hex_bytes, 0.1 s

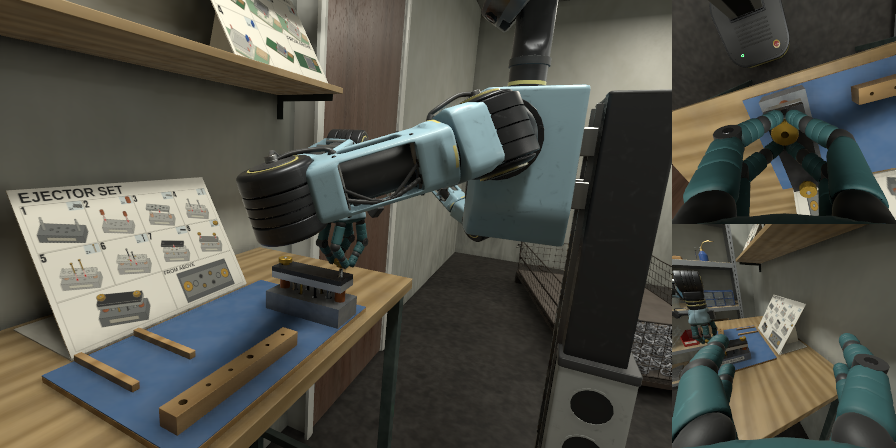R 109 69 1185, -82 7 -56, -56 -2 83, 112, tips 19 -66 131, 19 66 131, -19 66 131, -19 -66 131. L 22 226 742, 0 100 0, -72 0 -70, 1, tips 19 9 130, 19 -8 130, -19 -7 130, -19 9 130. Base. Camera 1226, 1 20 98, 100 -4 0

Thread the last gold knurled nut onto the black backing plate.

80080080080080080000080080080080080080080080080080080080080280080E800800800FFF800800800800800800800800800800800800800800800
